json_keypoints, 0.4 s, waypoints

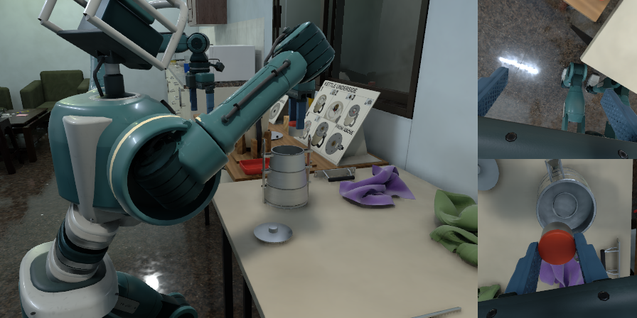R 494 -12 234, 0 -1 -100, 29 96 0, 39. L 366 312 234, 0 0 -100, 0 -100 0, 110. Base. Camera -135 -745 455, 49 81 -32, 85 -52 -1
{"right": {"points": [493.6, -11.5, 354.5, 485.2, -40.5, 234.6, 502.5, 16.2, 234.3]}, "left": {"points": [366.2, 311.6, 353.8, 366.3, 246.6, 233.8, 366.1, 376.6, 233.8]}, "base": [0.0, 0.0, 0.000]}

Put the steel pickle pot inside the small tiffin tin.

{"right": {"points": [483.4, 9.2, 290.2, 476.2, -14.6, 170.1, 490.9, 33.4, 170.2]}, "left": {"points": [366.0, 311.7, 354.0, 366.2, 246.7, 234.0, 366.0, 376.7, 234.0]}, "base": [-0.5, 0.2, 0.000]}
